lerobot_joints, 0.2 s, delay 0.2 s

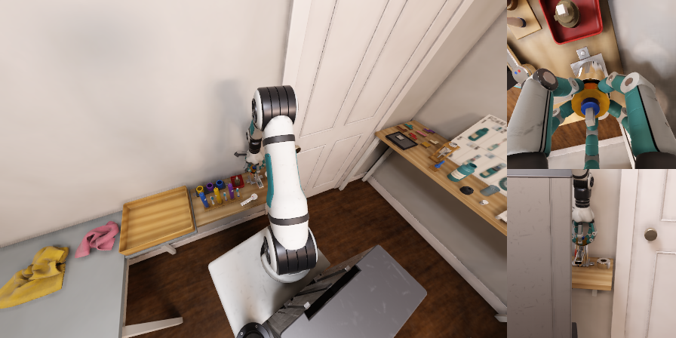R joints 22 41 103 0 36 62, 553 -199 113, 0 0 -100, 10 -100 0, 42, tips 0 -30 144, 27 -8 145, 16 23 145, -16 25 144, -29 -9 144. Torso joints 759. Camera 9 145 900, 53 -33 -78, -53 -85 0
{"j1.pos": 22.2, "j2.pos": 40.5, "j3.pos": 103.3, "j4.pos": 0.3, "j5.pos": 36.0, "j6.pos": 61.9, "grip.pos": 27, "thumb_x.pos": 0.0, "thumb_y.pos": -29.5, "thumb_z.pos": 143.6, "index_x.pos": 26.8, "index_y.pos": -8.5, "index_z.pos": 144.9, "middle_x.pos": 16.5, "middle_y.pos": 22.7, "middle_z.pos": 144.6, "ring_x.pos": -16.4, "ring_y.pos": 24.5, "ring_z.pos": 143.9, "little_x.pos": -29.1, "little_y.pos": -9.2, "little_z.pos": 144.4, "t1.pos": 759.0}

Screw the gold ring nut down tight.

{"j1.pos": 22.2, "j2.pos": 39.9, "j3.pos": 104.2, "j4.pos": 0.2, "j5.pos": 35.4, "j6.pos": 73.4, "grip.pos": 17, "thumb_x.pos": 0.0, "thumb_y.pos": 1.0, "thumb_z.pos": 124.8, "index_x.pos": -15.3, "index_y.pos": 6.7, "index_z.pos": 108.9, "middle_x.pos": -10.0, "middle_y.pos": -13.4, "middle_z.pos": 109.0, "ring_x.pos": 6.7, "ring_y.pos": -13.5, "ring_z.pos": 110.9, "little_x.pos": 14.0, "little_y.pos": 5.5, "little_z.pos": 110.4, "t1.pos": 759.3}
